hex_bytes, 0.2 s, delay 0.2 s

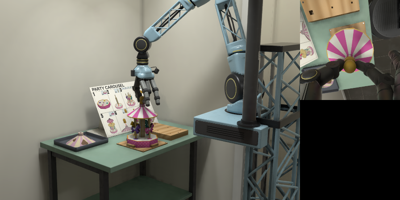R -38 376 1926, -1 100 0, 56 1 -83, 20, tips 0 -23 175, 30 96 176, 0 20 177, -30 95 176. Camera 618, 0 19 98, 100 -1 0

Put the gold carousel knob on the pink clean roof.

7FE8058017FF802C64F8580080080080080080080080780C8007EC80F
